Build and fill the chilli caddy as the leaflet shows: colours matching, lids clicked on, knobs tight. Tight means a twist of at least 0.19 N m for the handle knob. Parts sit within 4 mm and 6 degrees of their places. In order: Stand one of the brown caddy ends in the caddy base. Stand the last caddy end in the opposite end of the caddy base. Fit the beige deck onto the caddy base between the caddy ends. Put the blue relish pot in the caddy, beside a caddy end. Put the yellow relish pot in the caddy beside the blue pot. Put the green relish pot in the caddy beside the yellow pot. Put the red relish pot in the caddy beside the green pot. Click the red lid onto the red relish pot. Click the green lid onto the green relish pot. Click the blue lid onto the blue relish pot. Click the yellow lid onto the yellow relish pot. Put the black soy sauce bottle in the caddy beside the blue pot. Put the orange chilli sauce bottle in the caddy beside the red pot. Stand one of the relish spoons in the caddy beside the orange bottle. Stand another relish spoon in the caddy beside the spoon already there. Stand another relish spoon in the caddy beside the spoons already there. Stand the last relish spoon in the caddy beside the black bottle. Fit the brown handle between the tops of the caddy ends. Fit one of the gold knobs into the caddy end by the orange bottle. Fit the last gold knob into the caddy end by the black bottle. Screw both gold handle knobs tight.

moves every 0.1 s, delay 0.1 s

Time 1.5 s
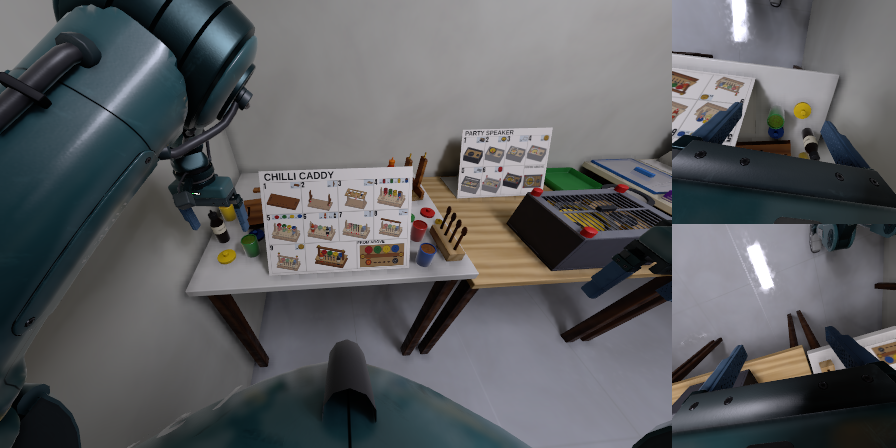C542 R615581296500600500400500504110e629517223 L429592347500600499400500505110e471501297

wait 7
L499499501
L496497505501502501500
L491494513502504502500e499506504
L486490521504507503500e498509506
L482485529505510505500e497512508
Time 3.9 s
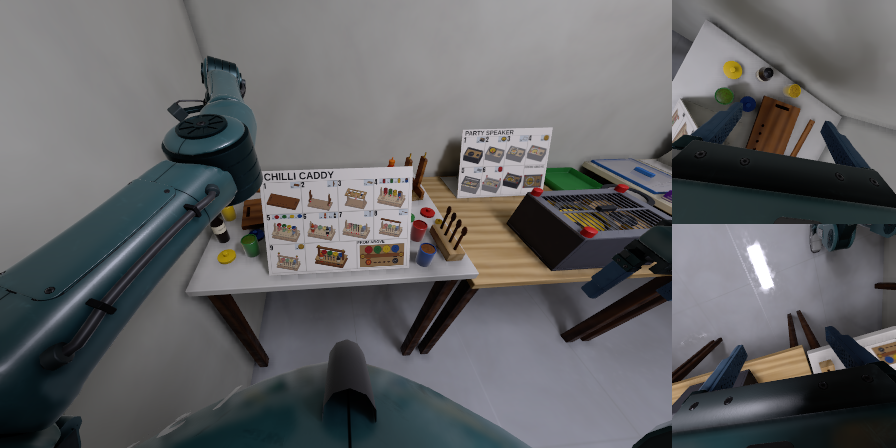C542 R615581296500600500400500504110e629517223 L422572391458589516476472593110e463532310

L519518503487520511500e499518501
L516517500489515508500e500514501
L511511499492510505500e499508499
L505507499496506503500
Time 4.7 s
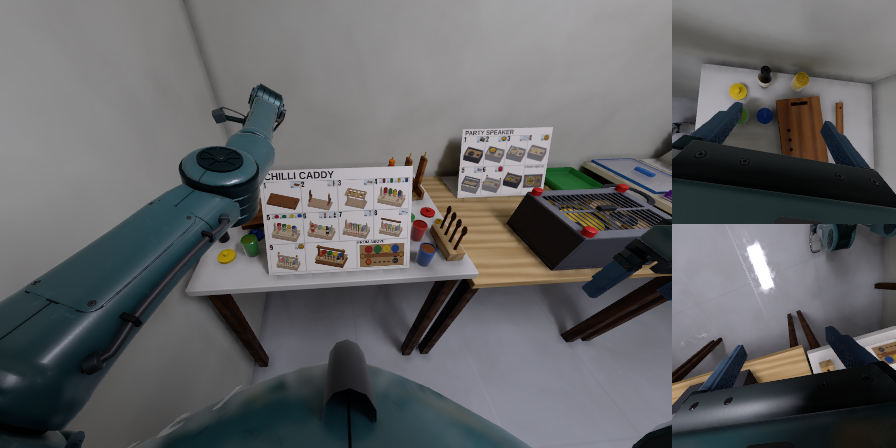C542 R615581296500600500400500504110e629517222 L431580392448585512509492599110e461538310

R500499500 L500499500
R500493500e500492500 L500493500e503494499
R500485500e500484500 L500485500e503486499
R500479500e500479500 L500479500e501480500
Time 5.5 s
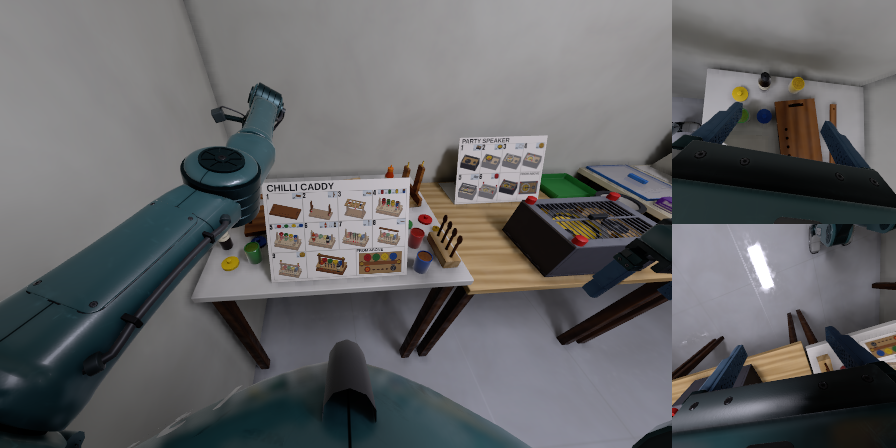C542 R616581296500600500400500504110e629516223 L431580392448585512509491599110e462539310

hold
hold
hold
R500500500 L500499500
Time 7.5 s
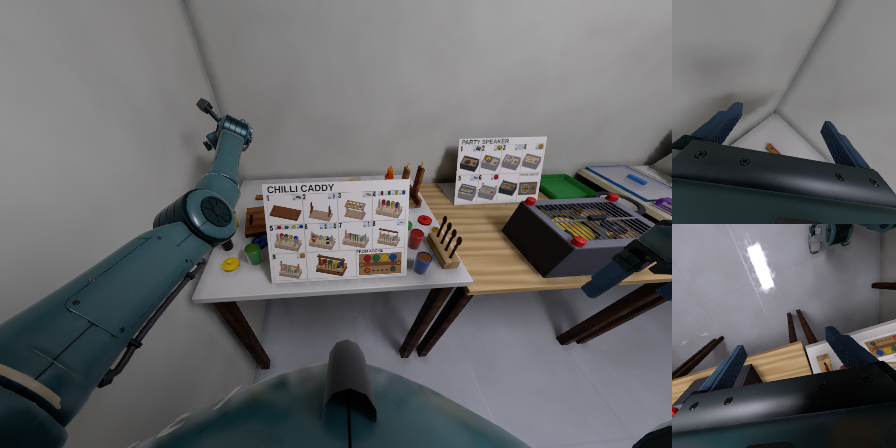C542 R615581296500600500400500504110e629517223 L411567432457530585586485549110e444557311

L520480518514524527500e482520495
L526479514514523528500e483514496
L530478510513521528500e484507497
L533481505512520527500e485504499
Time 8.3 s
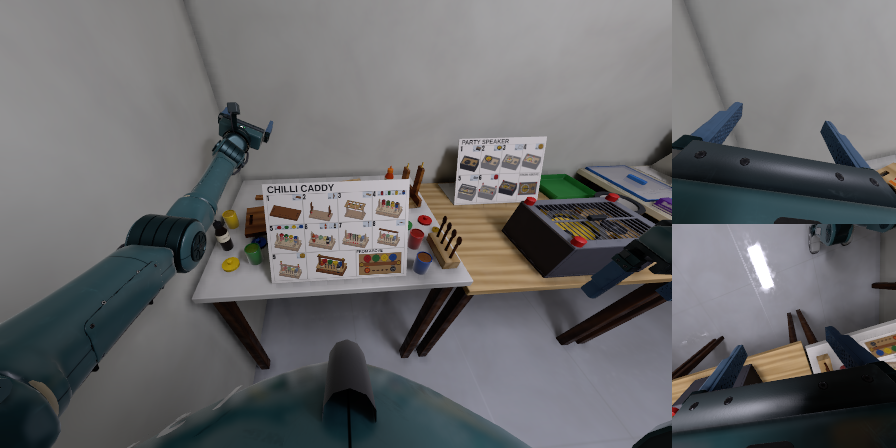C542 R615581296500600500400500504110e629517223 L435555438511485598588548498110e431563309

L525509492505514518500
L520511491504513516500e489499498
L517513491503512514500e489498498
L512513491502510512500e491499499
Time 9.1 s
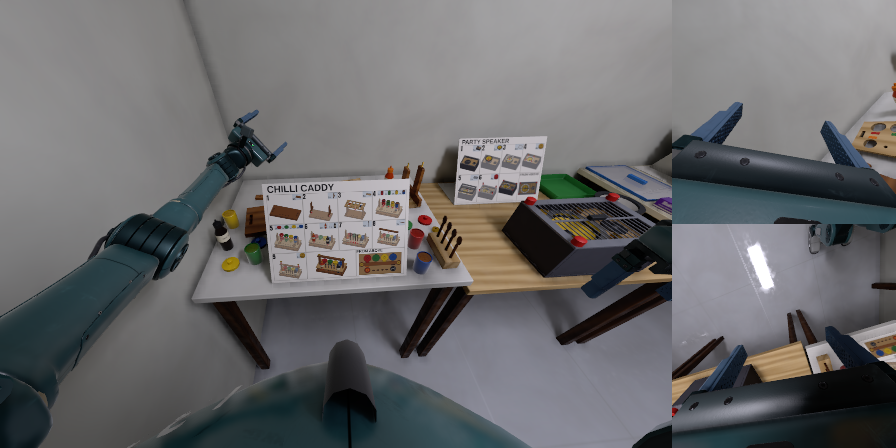C542 R615581296500600500400500504110e629517223 L448563431543486589563576481110e425563307

hold
L500500500
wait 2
L501500500500500501500
L505496499501502503500
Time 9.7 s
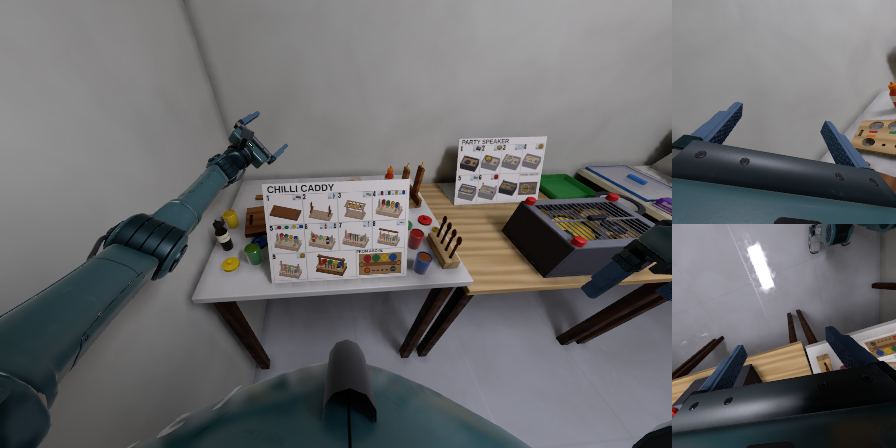C542 R615581296500600500400500504110e629517223 L448563431544487589562576481110e425563307

L514488497504505508500
L525479493508509514500
L537472489512512520500
L546470483515516526500
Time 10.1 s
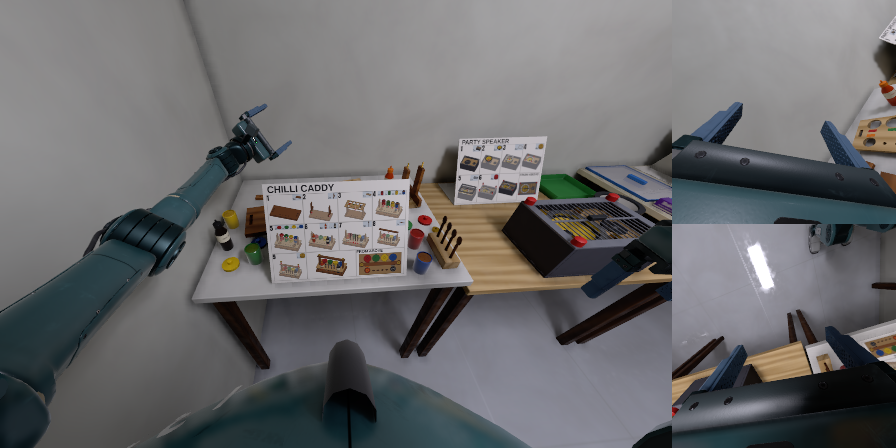C542 R615581296500600500400500504110e629517223 L458556428556487582545588483110e425560308

L552473477516520532500
L554480470518522537500e495475505
L553489464519524541500e493471504
L545502460518526544500
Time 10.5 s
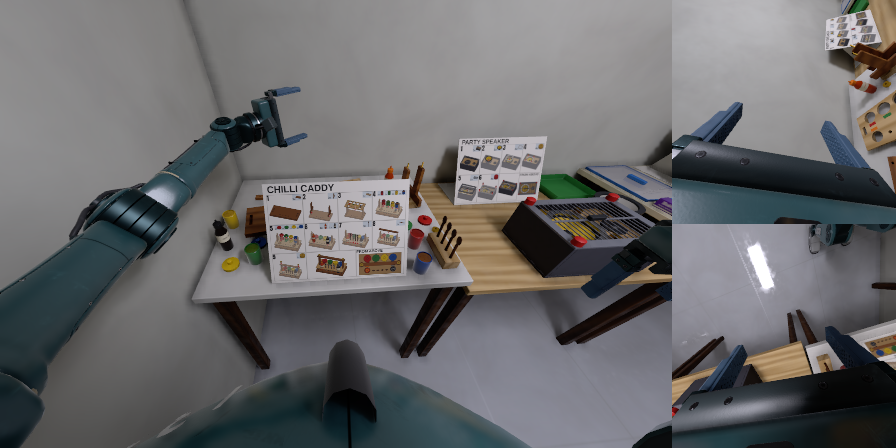C542 R615581296500600500400500504110e629517223 L480547416581505558491600504110e423551310

L533514459517527547500
L518525459516527548500e496469502
L501532461513526549500e495468501
L483535466510524548500e496470500
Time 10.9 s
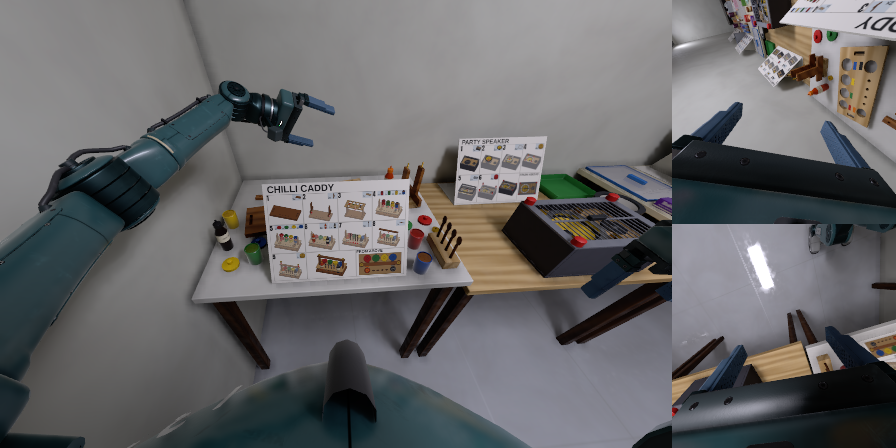C542 R615581296500600500400500504110e629517223 L489557399579552532439568539110e421538311

L469533470506521546500e496471499
L458529475503518543500e495473496
L452522479501516540500e497476496
L451515482500513535500e496478496
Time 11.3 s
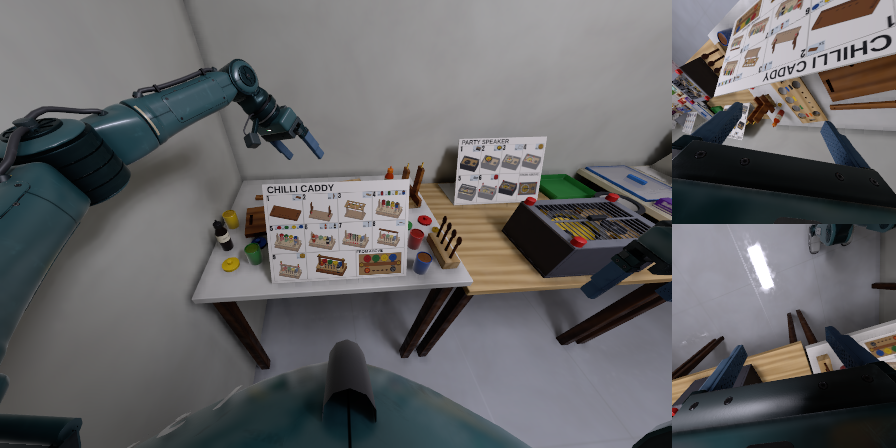C542 R615581296500600500400500504110e629517223 L473569388540589520425520563110e419527310

L454509486498510530500
L460505489498507524500
L471502492498504517500
L482500495498502510500
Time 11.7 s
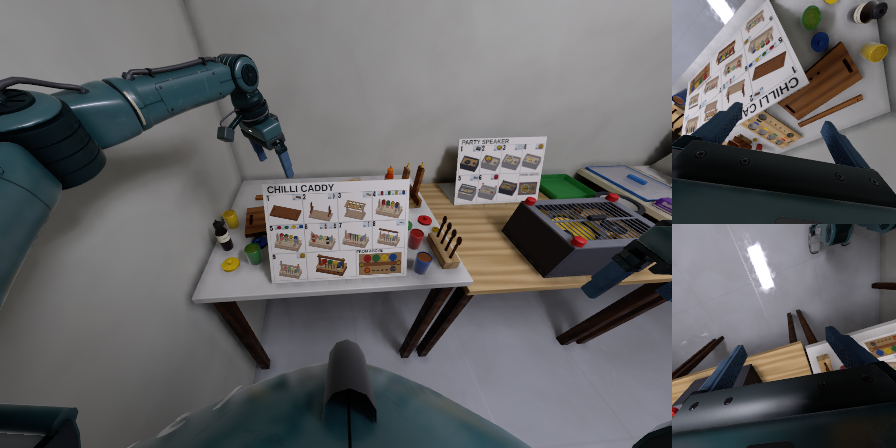C542 R615581296500600500400500504110e629517223 L456571383508598516430494571110e417522308

L493500497
hold
L500500500500500500500
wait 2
L501500500 B506498495
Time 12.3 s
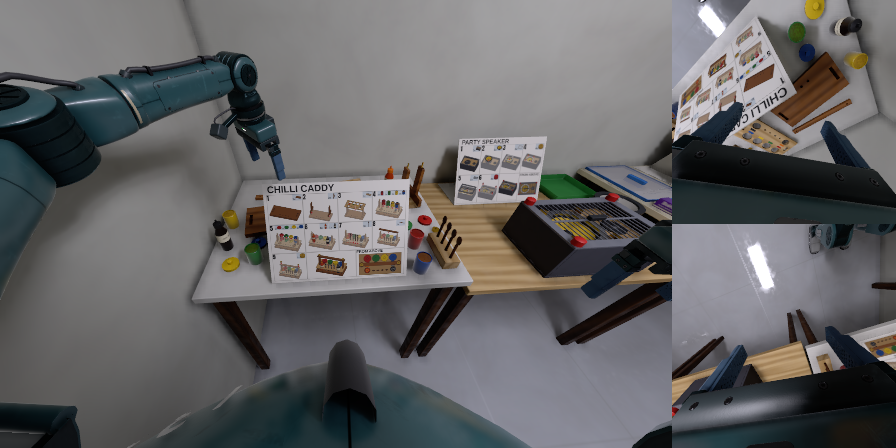C542 R615581296500600500400500504110e629517223 L454571383504599515431492572110e417521308

B518495485
B532491473
B545487463
B553484457
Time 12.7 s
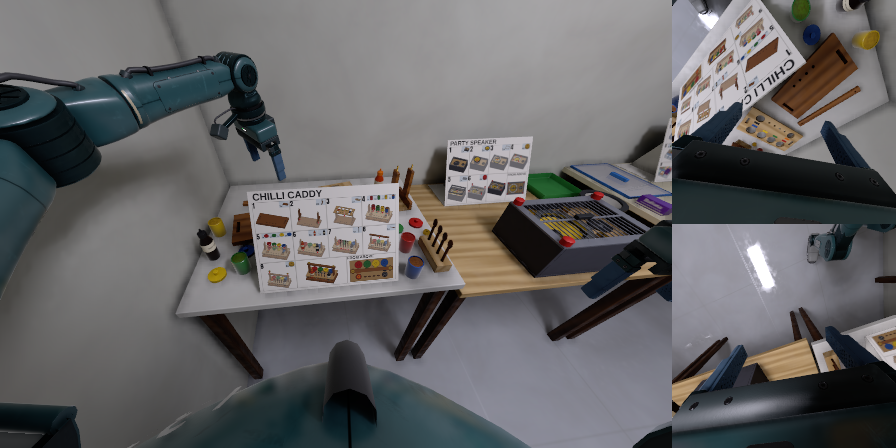C542 R616581296500600500400500504110e628517222 L454571383505599515431492572110e415521305

B557482454
B555483454
B550485458
B540488466
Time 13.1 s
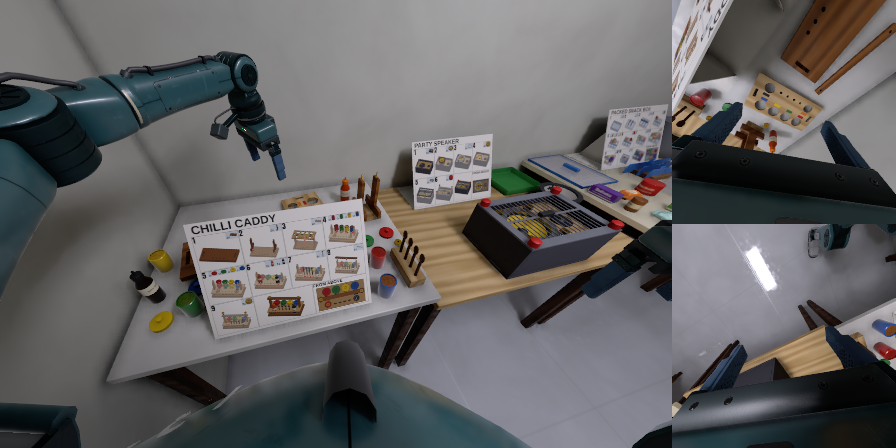C542 R615582296500600500400500504110e629517222 L454572383504599515431493572110e417521307

B528491477
B513496489
hold
B499501500
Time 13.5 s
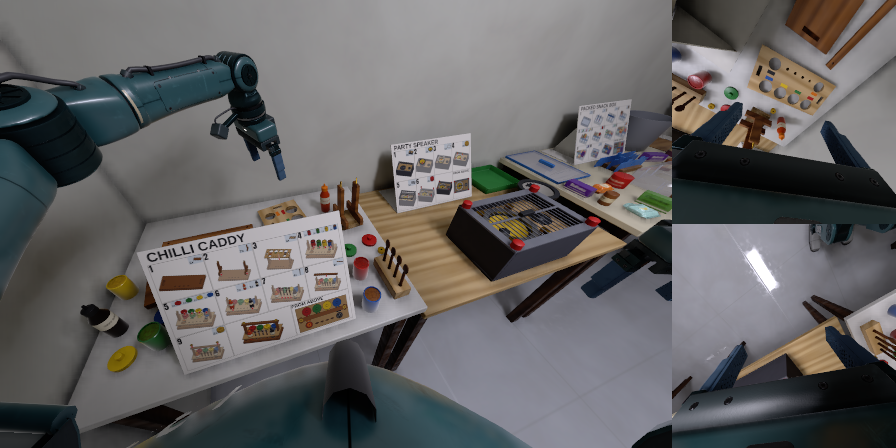C542 R615582296500600500400500504110e629517222 L454572383504599515431492572110e417521308

B501500499
B503499497
B505498496
B505498496
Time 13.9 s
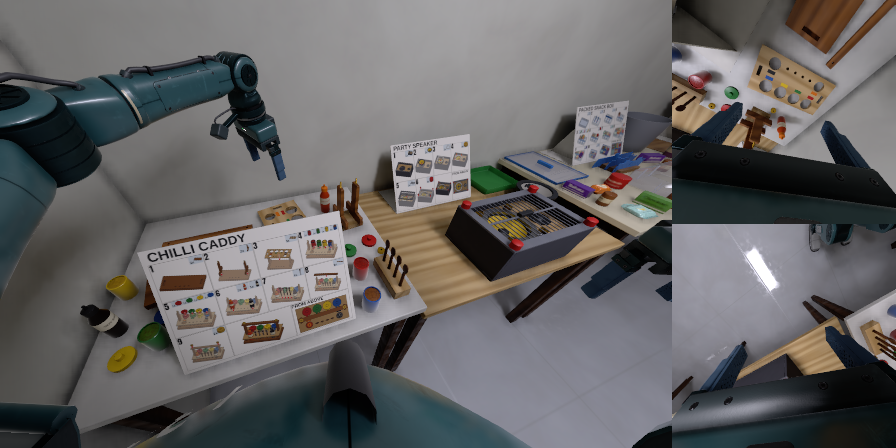C542 R615581296500600500400500504110e629517222 L454572383504599515431492572110e417521308

B506499495
B507499495
B508498494
B508498494
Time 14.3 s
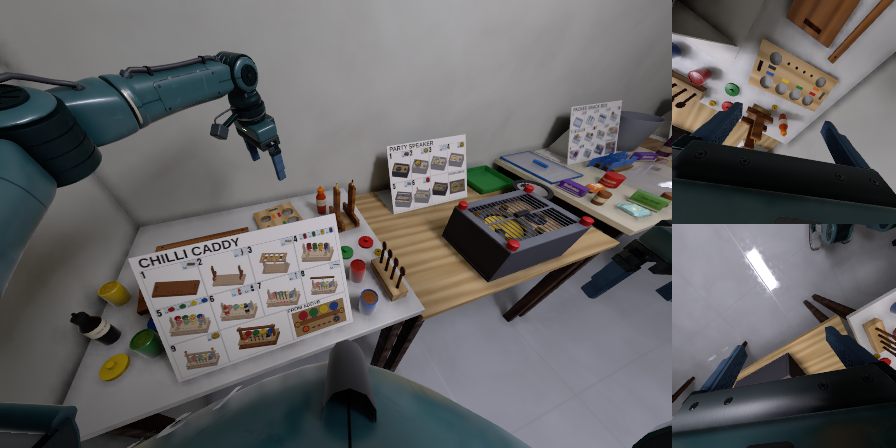C542 R615581296500600500400500504110e629517223 L454572383505599515431492572110e417521308

B508498493
B509497493
B509497492
B510497492
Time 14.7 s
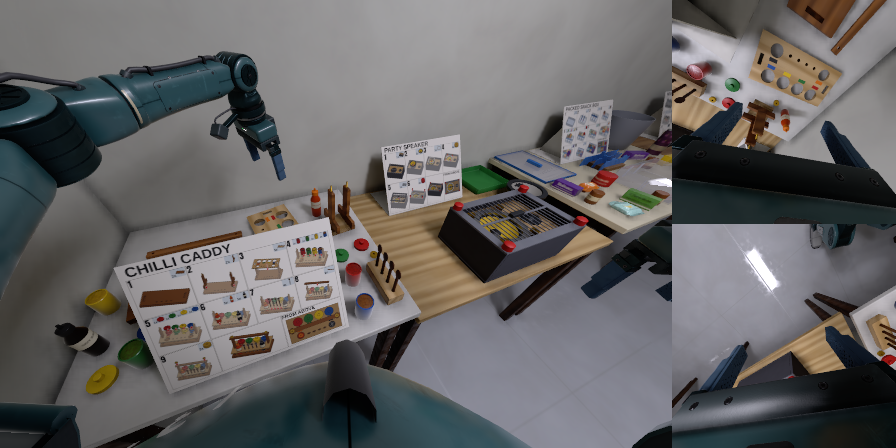C542 R615581296500600500400500504110e629517223 L454572383505599515431492572110e417521308

B510498491
B510497491
B510497491
B511497492
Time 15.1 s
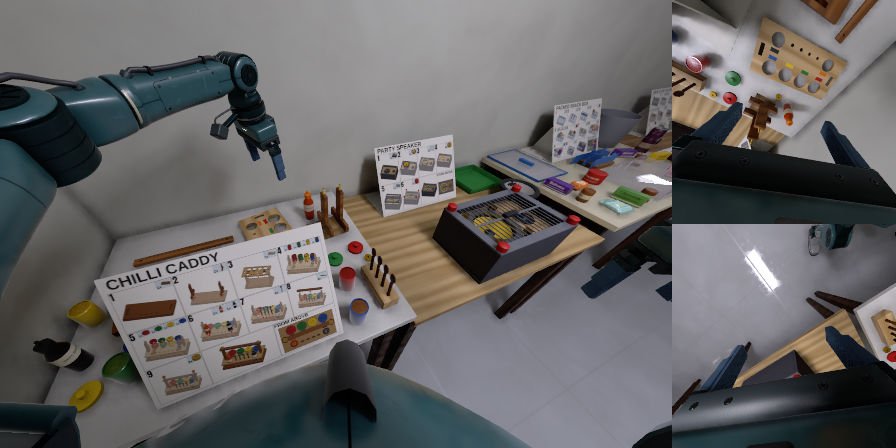C542 R615581296500600500400500504110e629517223 L454572383505599515431492572110e417521308

B511497492
B511497491
B510497491
B510497491
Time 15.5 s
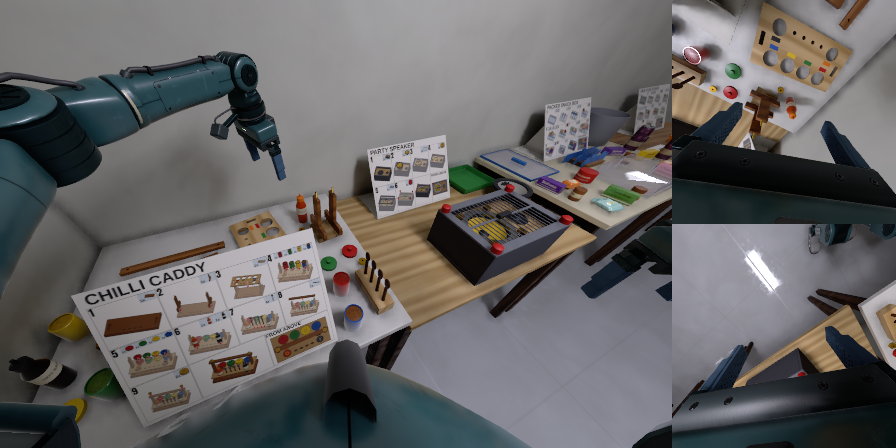C542 R615581296500600500400500504110e629517223 L454572383504599515431492572110e417521308

B510498492
B510498492
B509498493
B508497493
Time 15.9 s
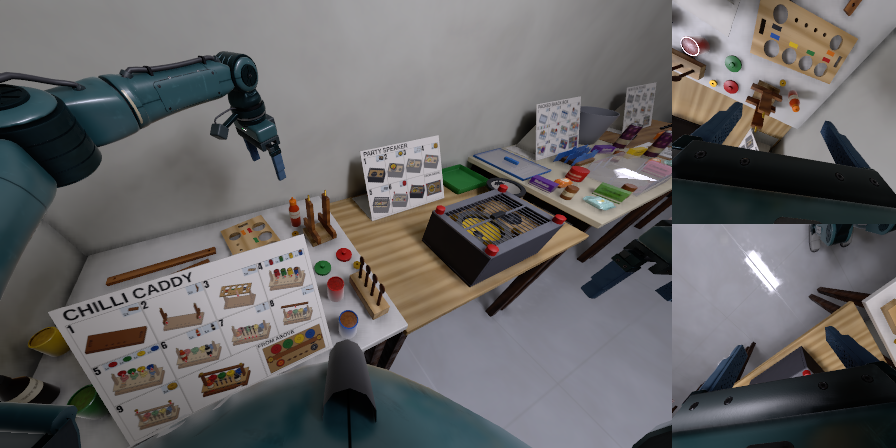C542 R615581296500600500400500504110e629517222 L454572383505599515431492572110e417521308

B508498494
B507498494
B507498495
B506498495
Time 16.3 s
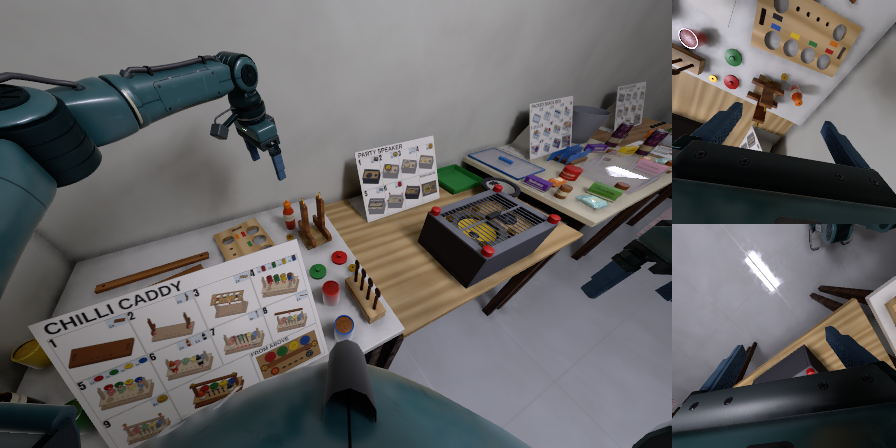C542 R615581296500600500400500504110e629517223 L454572383505599515431492572110e417521308

B505499496
B504499496
hold
B502499498
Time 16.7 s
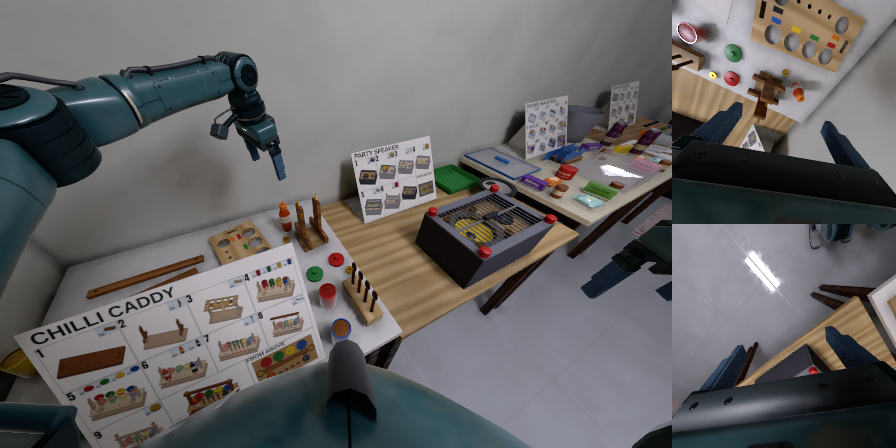C542 R615581296500600500400500504110e629517223 L454572383505599515431492572110e417521308

hold
hold
hold
hold
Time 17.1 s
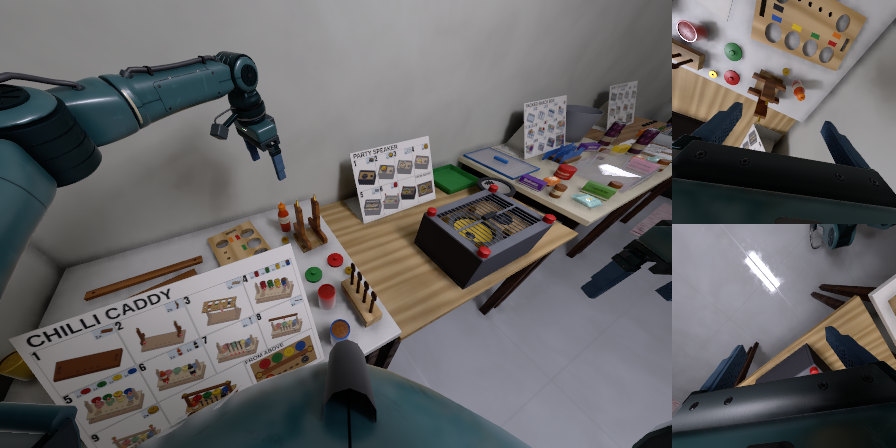C542 R615581296500600500400500504110e629517223 L454572383505599515431492572110e417521308

hold
hold
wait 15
B500498493
B499494477
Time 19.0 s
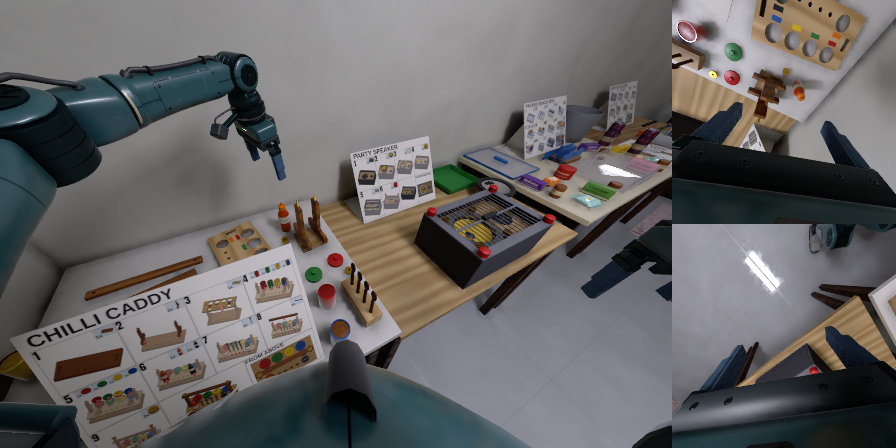C542 R616581296500600500400500504110e629517223 L454572383505599515431492572110e417521308

B497489459
B496486447
B496485444
B497487450
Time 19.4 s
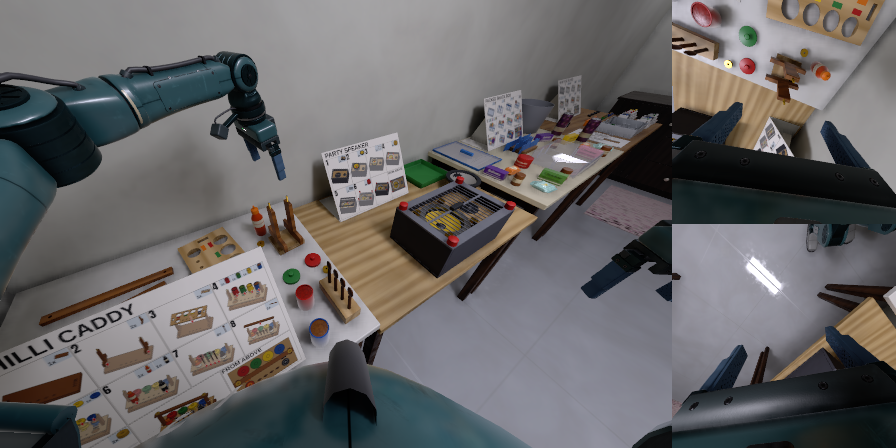C542 R615581296500600500400500504110e628517226 L454571383505599515431492572110e414521306

B498491465
B499497484
hold
hold
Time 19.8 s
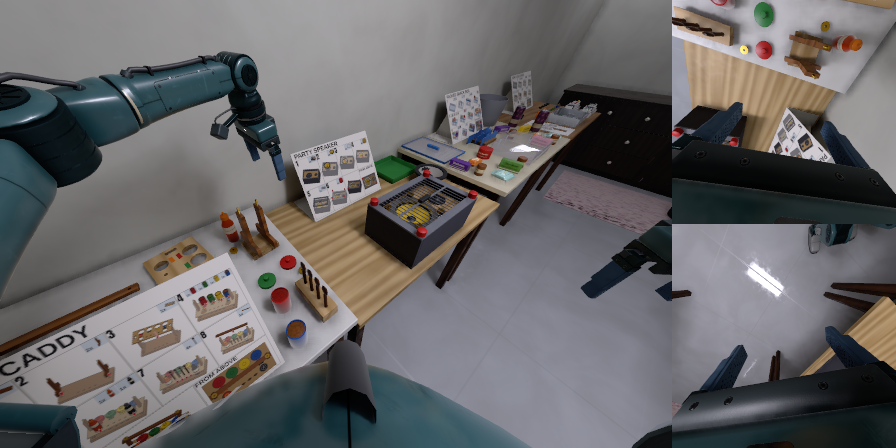C542 R615581296500600500400500504110e629517223 L454571383504599515431492572110e417521308

hold
hold
hold
hold
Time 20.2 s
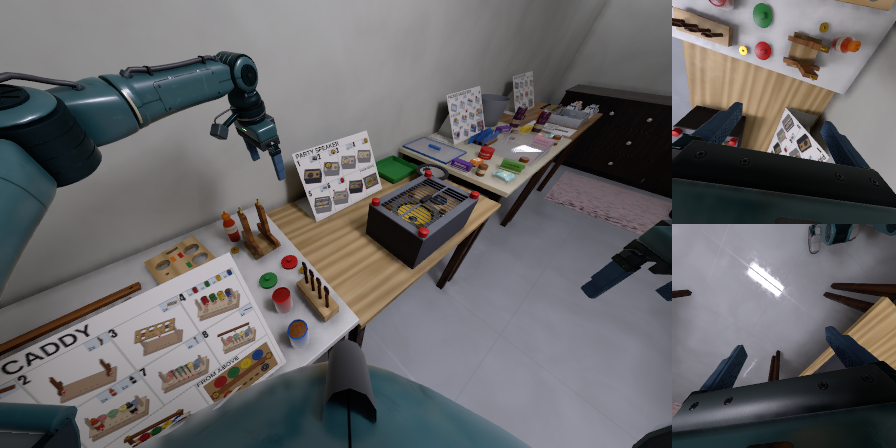C542 R615581296500600500400500504110e629517223 L454571383504599515431492572110e417521308

hold
L491509499499500500460
L481519498497501501460
L468531496495501502460
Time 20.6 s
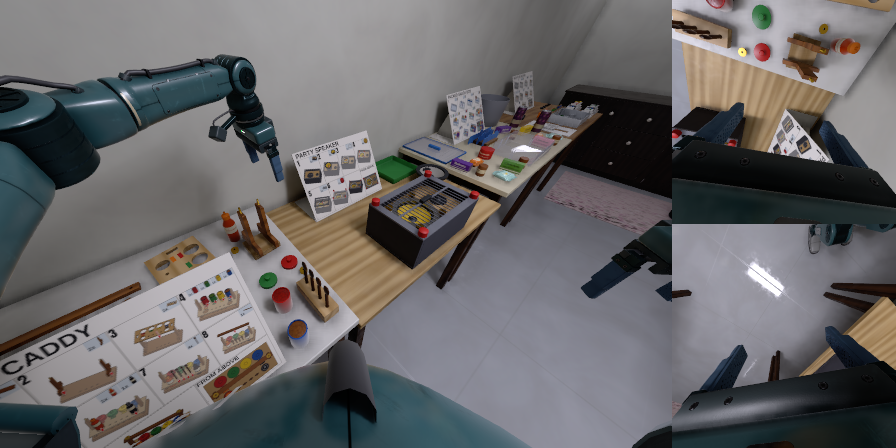C542 R615581296500600500400500504110e629517223 L450575382504599513431493572098e415523308

L460539495493501502500
L457543494493501502500
L459542495493501502500
L466533496494501502500
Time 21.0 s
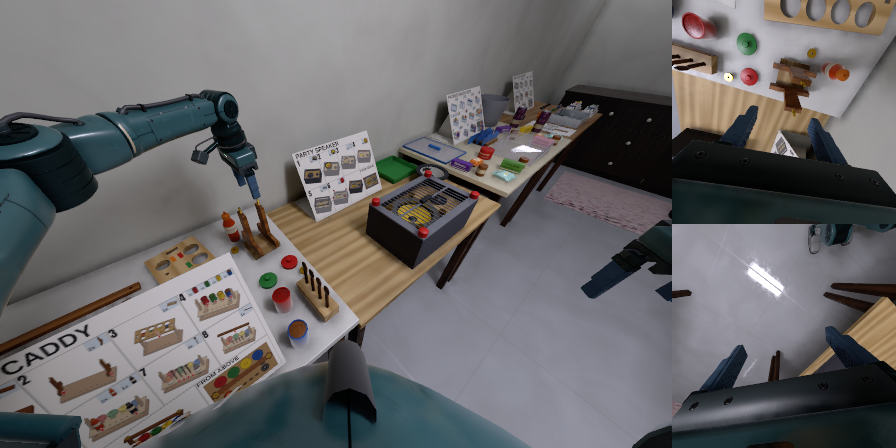C542 R615581296500600500400500504110e629517223 L433592380501600503432499574067e410532307

L476523497496501502500
L488511498e499502500
L496504499
hold
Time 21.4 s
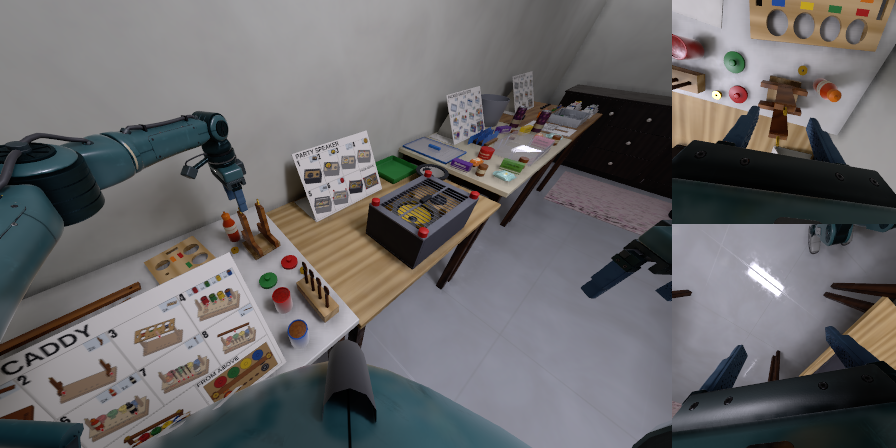C542 R615581296500600500400500504110e629517223 L427599379500600499433500574067e410535307

hold
hold
L499509501
L498519501500499499500
L499526501
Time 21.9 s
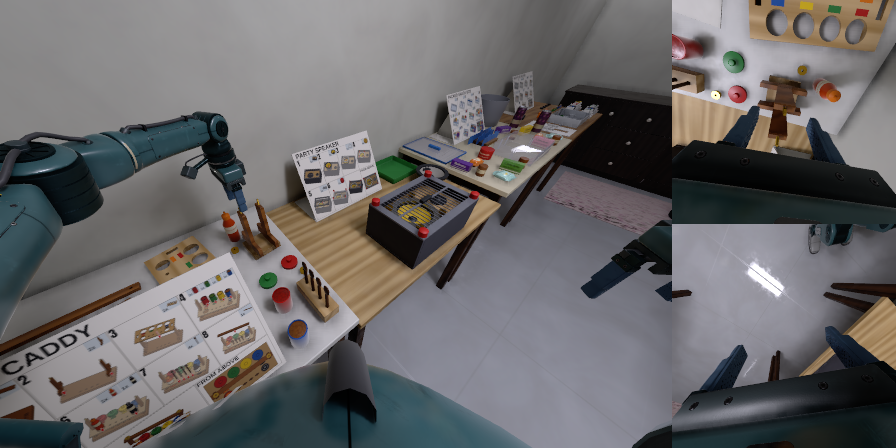C542 R615581296500600500400500504110e629517223 L427601380500600500433500574067e410537307

L500526500
L500523500
L500518500
L500511500
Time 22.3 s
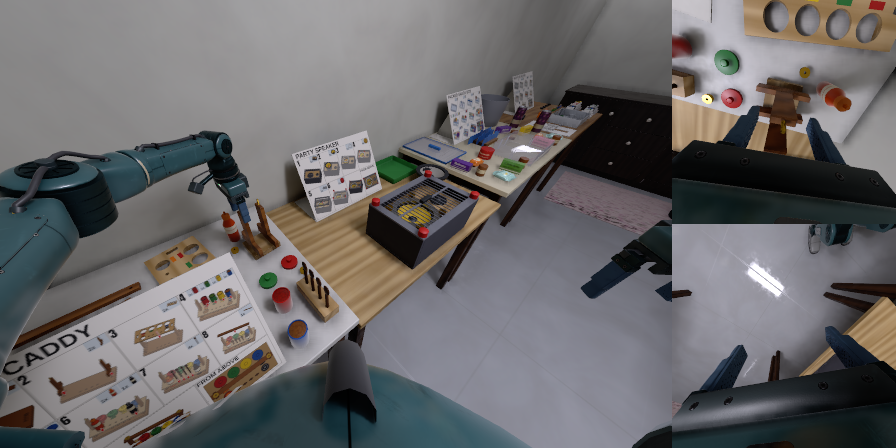C542 R615581296500600500400500504110e629517223 L426611379501600499432501574067e411542308

hold
hold
L500500500500500500460
L500500500500500500460
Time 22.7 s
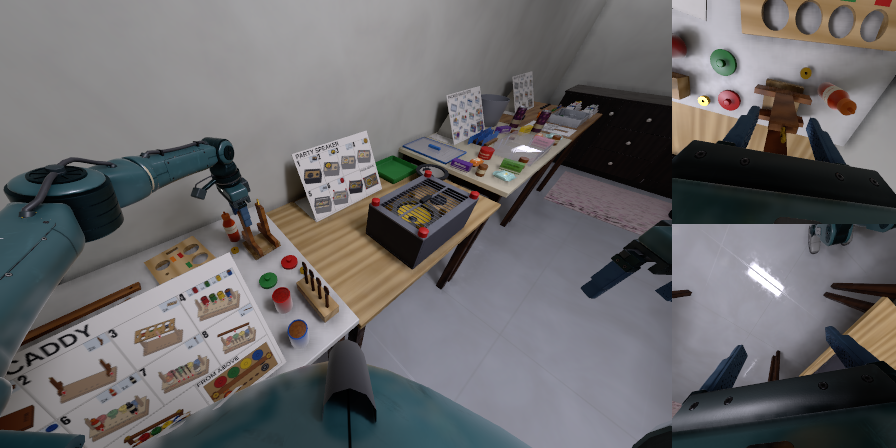C542 R615581296500600500400500504110e629517223 L426613380501600499433501574066e411543308

L500500500500500500460
L500500500500500500460
L500500500500500500460
L500500500500500500461
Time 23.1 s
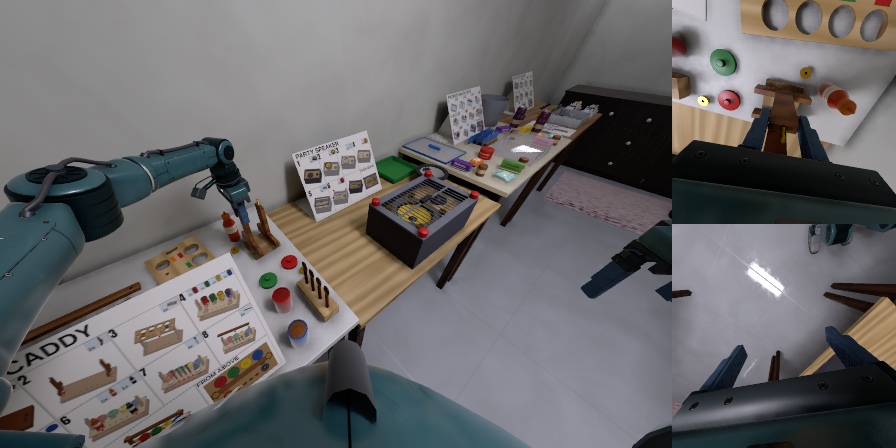C542 R615581296500600500400500504110e629517223 L426613380501600499433501574036e411543308

hold
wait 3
L500487500
L499474499
Re500500500 L496465493e485478494
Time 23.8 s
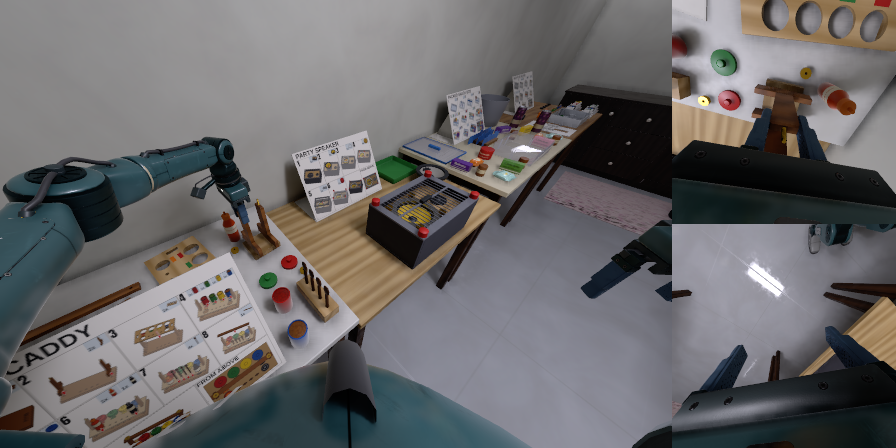C542 R615581296500600500400500504110e629517222 L426610379501600499432501574035e410540307

L491465484e475476489
L481471470e458480476
L472480456499499500500e448486465
L465489449e446491456
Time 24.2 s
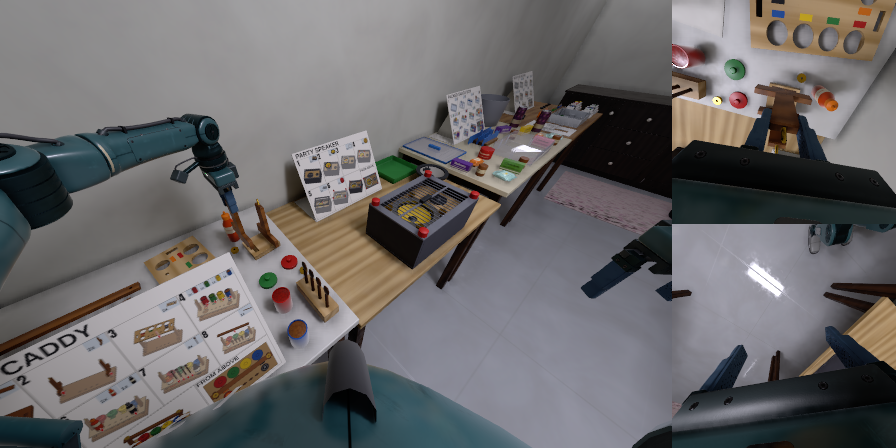C542 R615581296500600500400500504110e629517223 L420597370500600500432500574035e393532297

L463494448499499499500e452494454
L462498450
L460499450499499500500
L458499451
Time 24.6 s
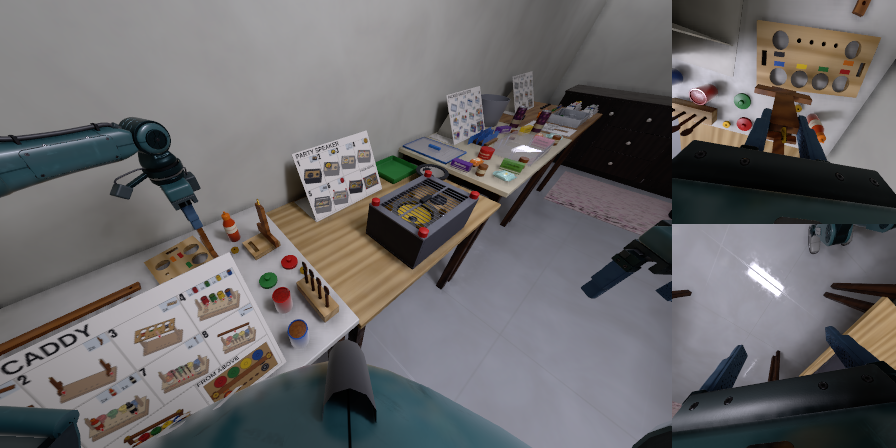C542 R615581296500600500400500504110e629517223 L405594349500600500431501573035e375531277

L457498453500499500500
L456498454
L456498454499499500500
L455498455
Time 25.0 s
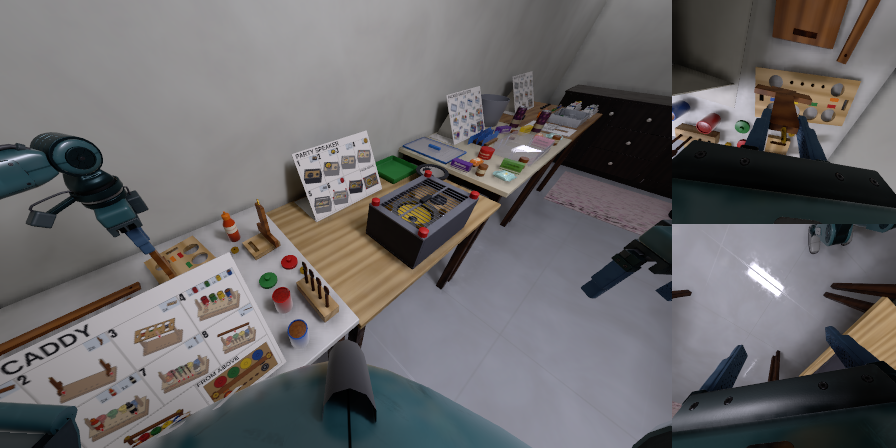C542 R615581296500600500400500504110e629517223 L389593332500600500431500572035e366534260

L454498456499499500500
L453498457
L454498457500499500500
L454498458e502513460
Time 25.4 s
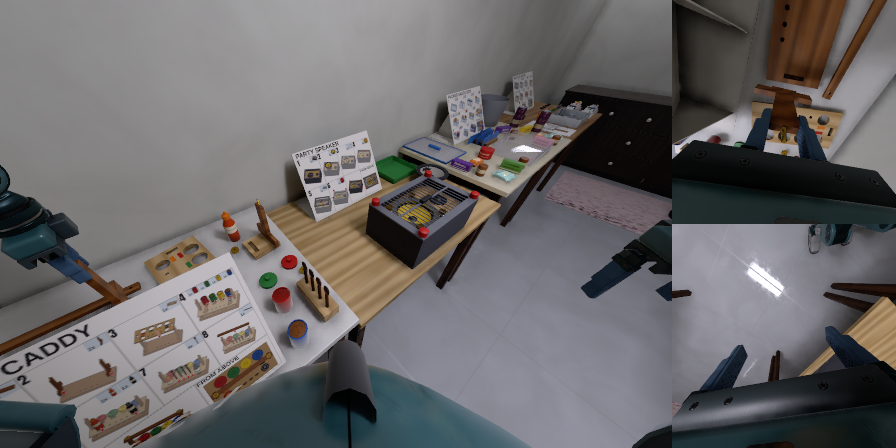C542 R615581296500600500400500504110e629517223 L367592311501600500430501571035e362540234

L453499458499499501500e504515464
L453499458
L453498458500499500500
L452498458500498500500
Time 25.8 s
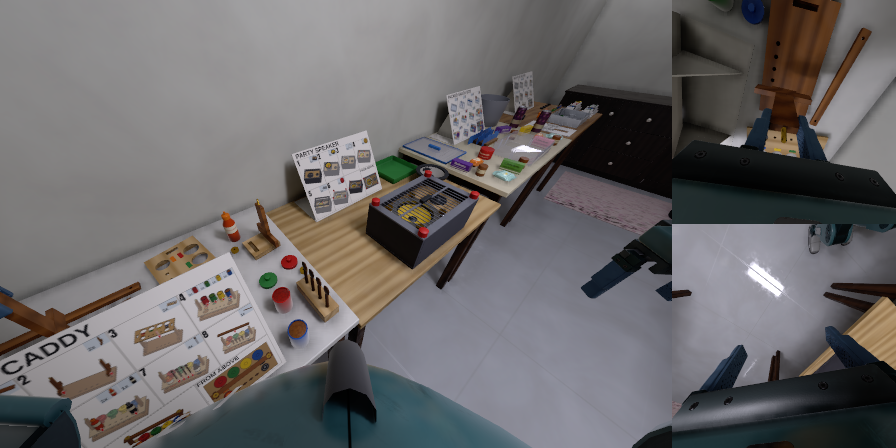C542 R615581296500600500400500504110e629517223 L349591296500600499429501570035e364545223

L453499458
L453502457e505504484
L455505459e505505487
L462514465500499501500e503504492
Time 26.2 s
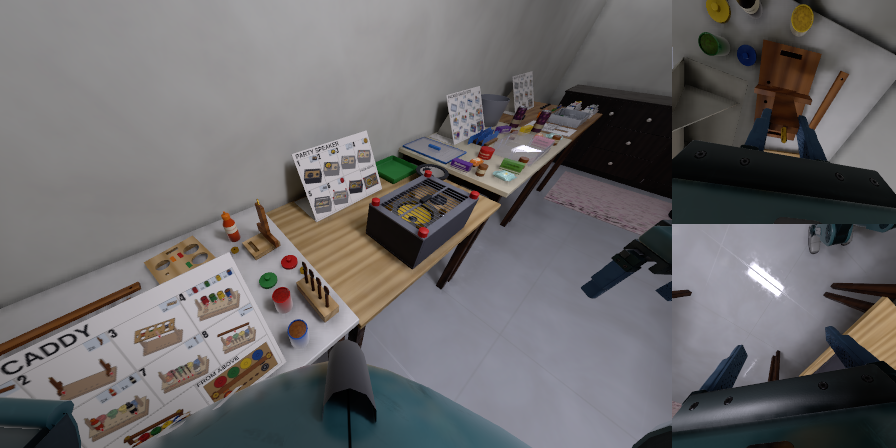C542 R615581296500600500400500504110e629517223 L327591276501600500428501569035e366547213

L471523473e502504495
L484527485
L495526495
L500516500
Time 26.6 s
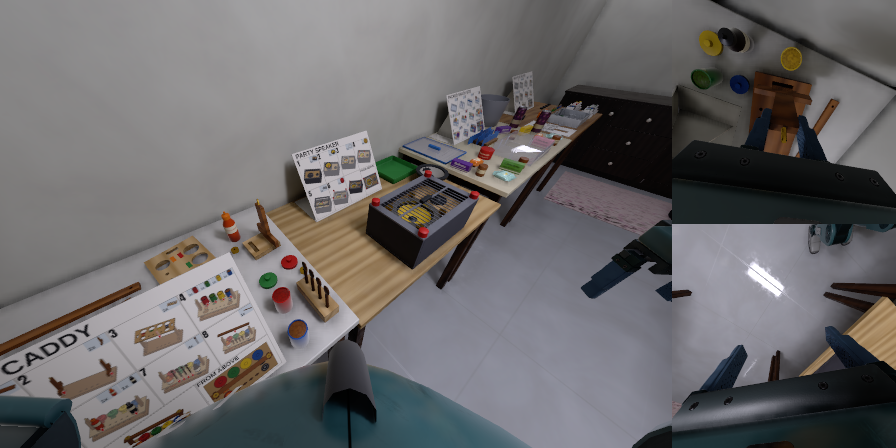C542 R615581296500600500400500504110e629517223 L316601266500600499427501568035e367549211

hold
hold
hold
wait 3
L502506499
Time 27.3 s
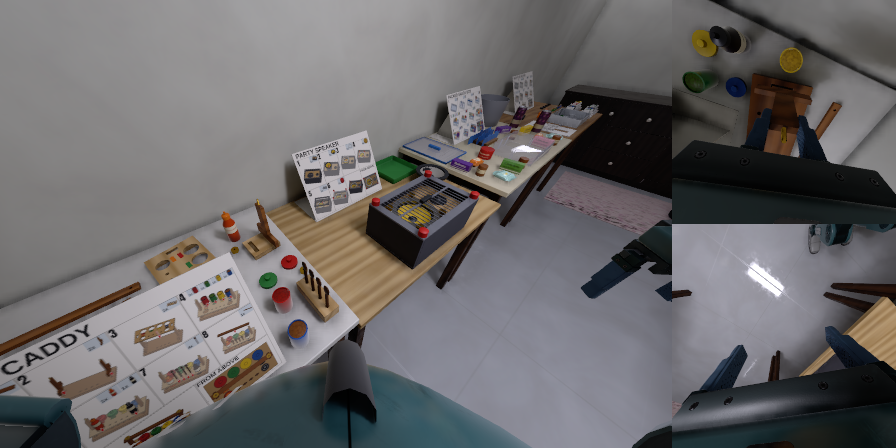C542 R615581296500600500400500504110e629517223 L316604266500600500427500568035e367549211

L503512498
L503514498
L501513500
L500512501
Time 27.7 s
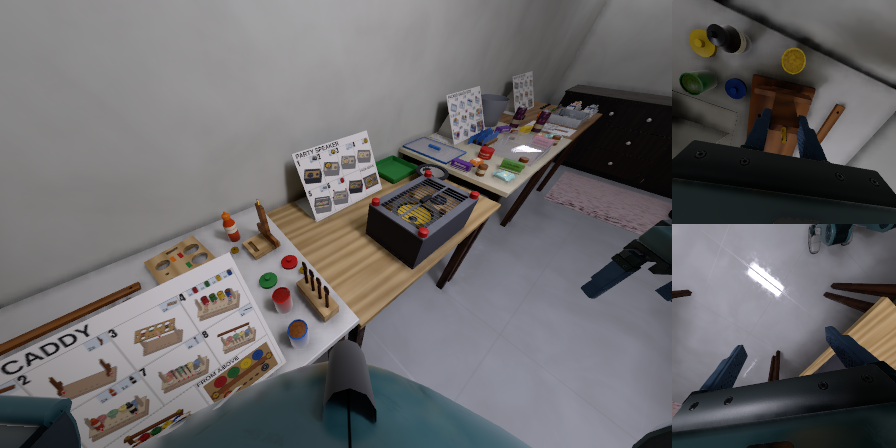C542 R615581296500600500400500504110e629517223 L317608265500600499427500568035e368550210

L500510500
L500506500
hold
hold
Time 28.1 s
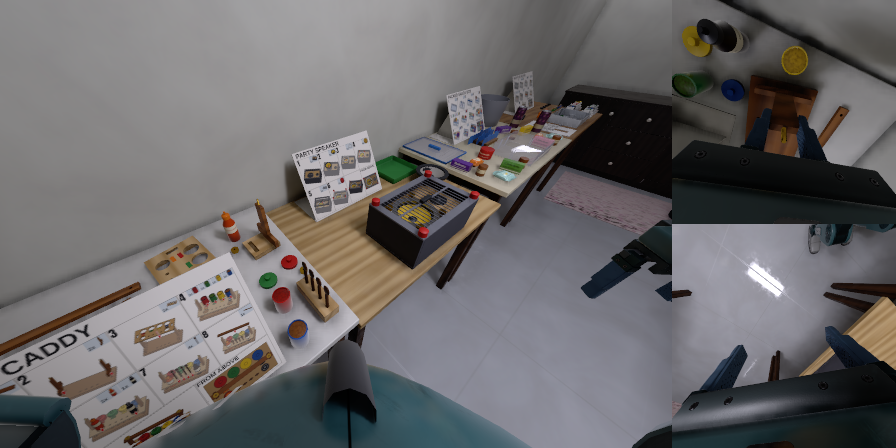C542 R615581296500600500400500504110e629517223 L317612266500600500427500568035e368550210

hold
hold
L500500500500500500525
hold
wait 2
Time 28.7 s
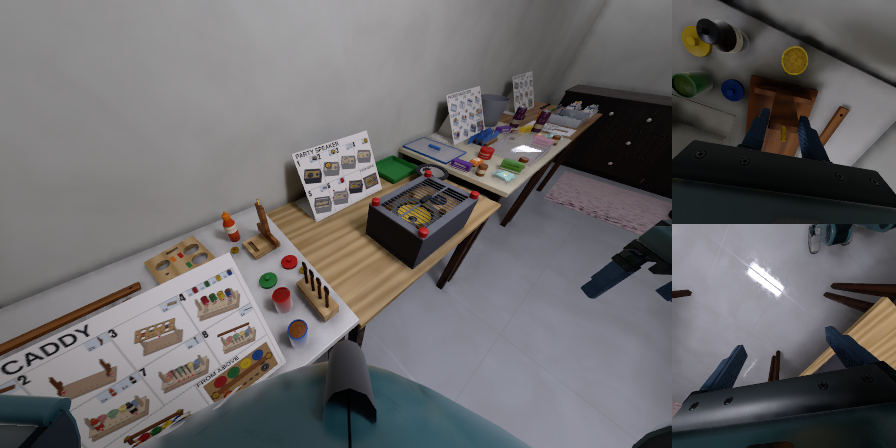C542 R615581296500600500400500504110e629517223 L317612266500600500427500568049e368550210

hold
hold
hold
hold
L500488500500500500506
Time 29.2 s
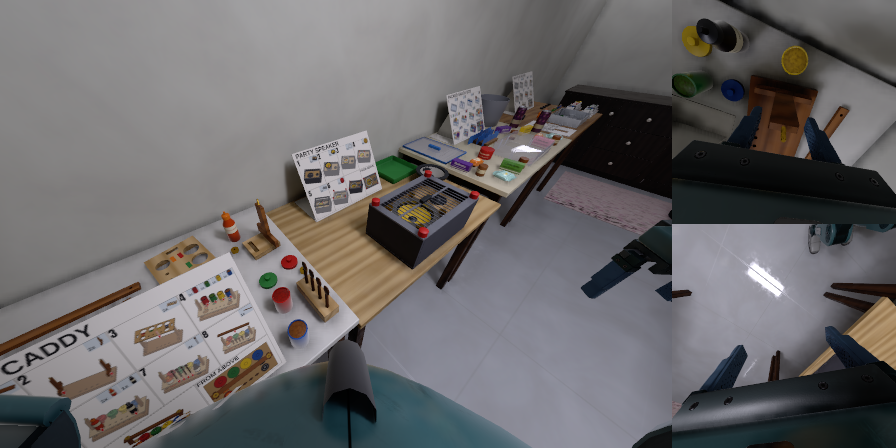C542 R615581296500600500400500504110e629517223 L317612266500600500427500568060e368550210

L501474501
L506466506e500496499
L513466513e499498502
L525474527501500498500e498499506
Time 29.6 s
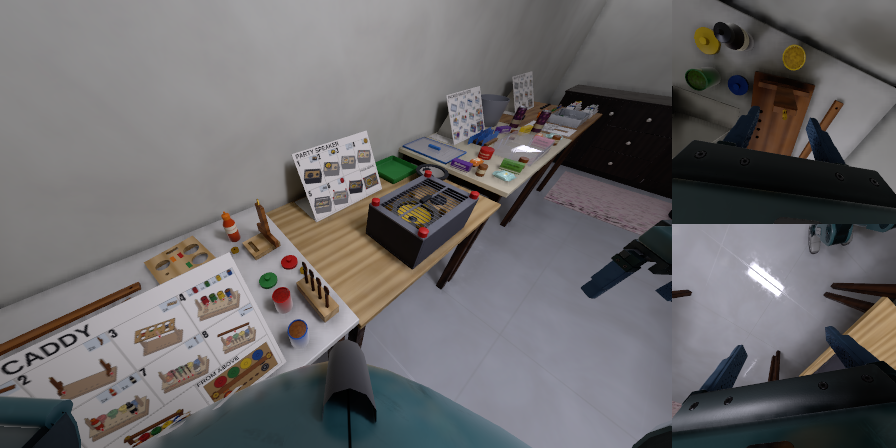C542 R615581296500600500400500504110e629517223 L319601267500600500427500568066e368549210

L537484539502501497500e496499511
L543492546503501497500
L545497547503501497500
L545500547503501497500
